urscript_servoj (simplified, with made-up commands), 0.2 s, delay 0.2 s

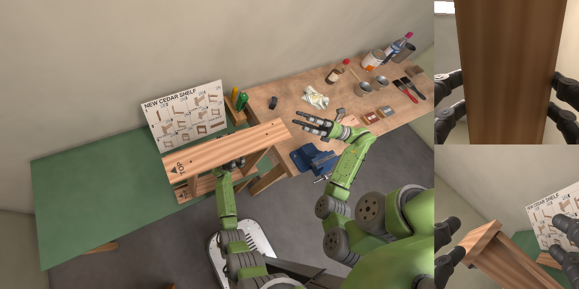R joints 50 -29 70 79 138 -119 115, 460 -268 421, 65 76 7, 58 -43 -69, 95, tips 18 -55 147, 18 56 147, -18 56 146, -18 -56 147. L joints -21 15 -3 76 -37 112 -55, 472 46 416, 0 0 100, 100 -6 0, 82, tips 19 50 146, 18 -48 146, -18 -48 146, -18 50 146. Torso joints 767. Base. Camera 273 283 1035, 34 -29 -90, -45 -89 11
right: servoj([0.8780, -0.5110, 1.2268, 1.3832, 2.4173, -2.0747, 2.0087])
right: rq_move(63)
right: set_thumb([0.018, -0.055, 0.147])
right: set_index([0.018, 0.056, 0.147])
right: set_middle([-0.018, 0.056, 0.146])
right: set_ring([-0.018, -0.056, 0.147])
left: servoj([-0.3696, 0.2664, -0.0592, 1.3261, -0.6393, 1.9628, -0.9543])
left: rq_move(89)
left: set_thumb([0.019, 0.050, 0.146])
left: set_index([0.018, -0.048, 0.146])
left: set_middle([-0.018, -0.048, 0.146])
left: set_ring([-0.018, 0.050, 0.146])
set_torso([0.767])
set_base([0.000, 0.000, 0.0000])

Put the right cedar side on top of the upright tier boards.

right: rq_move(62)
right: set_middle([-0.018, 0.055, 0.146])
right: set_ring([-0.018, -0.055, 0.147])
left: servoj([-0.3701, 0.2731, -0.0627, 1.3161, -0.6454, 1.9724, -0.9600])
left: rq_move(119)
left: set_thumb([0.019, 0.016, 0.141])
left: set_index([0.018, 0.001, 0.133])
left: set_middle([-0.018, 0.002, 0.132])
left: set_ring([-0.018, -0.001, 0.133])
set_base([0.000, 0.000, -0.0002])
